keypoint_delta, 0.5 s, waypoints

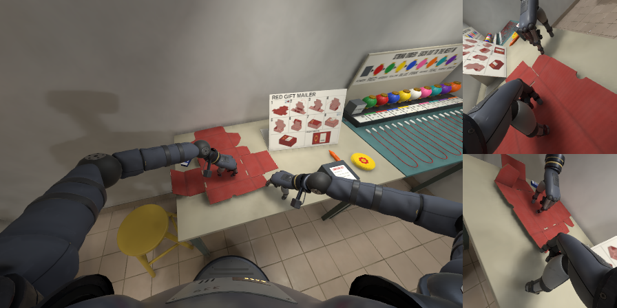R 191 636 324, -4 100 5, -73 -7 68, 51, tips 15 -2 124, 12 85 128, 6 44 74, -10 40 66, -22 39 59. L -15 646 409, -1 100 2, -99 0 -12, 32, tips 7 -6 124, 16 -64 124, 6 -43 70, -10 -40 63, -21 -39 56. Base. Head 0 50. Camera 1443, 0 76 65, 100 0 0

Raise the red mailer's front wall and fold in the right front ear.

R436498494511503507473497493t500500500i504516496m500500501r500500500l501501499 L497522498496501494509500495t507498501i499479502m500500494r500499495l500499496 B500500502 E500500
